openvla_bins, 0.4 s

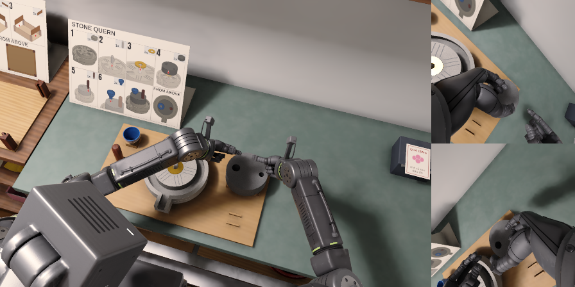R 129 42 1196, -78 -18 60, 58 13 80, 40, tips 12 3 98, 12 76 98, 5 36 62, -8 34 55, -18 33 49. L 54 23 1203, 90 24 36, 34 12 -93, 34, tips 13 -16 105, 20 -62 106, 5 -63 105, -8 -33 55, -18 -33 50. Base. Camera 1219, 2 -52 -85

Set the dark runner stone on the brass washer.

131 128 128 128 127 130 128 128 128 128 128 128 128 128 128 128 128 128 128 128 128 128 131 129 128 126 128 127 107 128 128 128 128 128 128 128 128 128 128 128 128 128 128 128 128 128 128
